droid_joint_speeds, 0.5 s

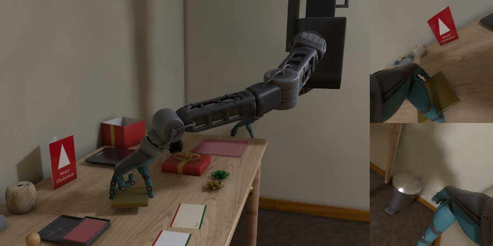R joints -36 55 -5 112 17 -33 40, 353 -395 624, 0 0 -100, 100 0 0, 96, tips 15 -12 123, 21 106 124, 4 106 125, -13 107 122. L joints 22 71 -21 47 87 -44 -19, 478 797 795, 0 0 -100, -93 -37 0, 63, tips 15 6 124, 15 -99 125, 7 -45 63, -11 -43 56. Torso joints 363. Base. Camera 56 1632 1222, 29 -92 -24, -95 -30 -1

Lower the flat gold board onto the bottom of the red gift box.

[0.00, 0.00, 0.00, 0.00, 0.00, 0.00, 0.00, 0.00, 0.000, 0.000, 0.000, 0.000, 0.000, 0.000, 0.000, 0.000, 0.000, 0.000, 0.000, 0.000, -0.11, 0.27, 0.09, 0.31, 0.07, -0.14, 0.22, 0.51, 0.000, 0.000, 0.000, 0.000, 0.000, 0.000, 0.000, 0.000, 0.000, 0.000, 0.000, 0.000, 0.000, 0.000, 0.000, 0.000]
